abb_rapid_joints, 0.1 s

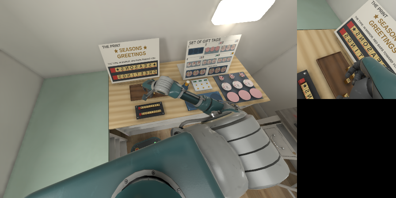R joints 7 47 -32 128 25 -69 32, 420 -133 936, -1 1 -100, 95 32 -1, 29, tips 15 17 124, 15 77 125, 7 43 74, -10 40 66, -21 39 59. Torso joints 820. Base. Head -20 64. Camera 110 -25 1520, 41 -15 -90, -34 -94 0
MoveAbsJ [6.8,46.9,-31.9,128.0,25.4,-69.4,31.6], vmax, fine, tool0;
g_MoveTo 28.6;
Set_thumb [15.4,16.5,124.3];
Set_index [15.2,76.9,125.2];
Set_middle [6.5,43.3,74.4];
Set_ring [-9.7,40.1,66.1];
Set_little [-21.3,39.3,59.3];
Set_torso [820.4];
Set_base [0.0,0.0,0.0];
Set_head [-20.0,64.0];

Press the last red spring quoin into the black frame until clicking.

Stop;
